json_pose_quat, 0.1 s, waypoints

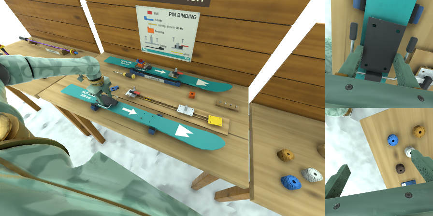R 432 -389 257, -1 0 -100, 100 -3 -1, 110. L 391 543 73, -1 0 -100, 100 8 -1, 55. Base. Head 28 51. Camera 117 36 578, 56 30 -77, 47 -88 0
{"right": {"position": [0.432, -0.389, 0.257], "rotation": [0.003, -0.716, -0.698, 0.003], "gripper": 0.110}, "left": {"position": [0.391, 0.543, 0.073], "rotation": [0.005, -0.679, -0.734, 0.002], "gripper": 0.055}, "base": [0.000, 0.000, 0.000], "head": [0.490, 0.881]}

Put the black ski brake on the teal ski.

{"right": {"position": [0.432, -0.389, 0.258], "rotation": [0.004, -0.717, -0.697, 0.004]}, "left": {"position": [0.391, 0.543, 0.067], "rotation": [0.003, -0.682, -0.732, 0.001], "gripper": 0.045}}
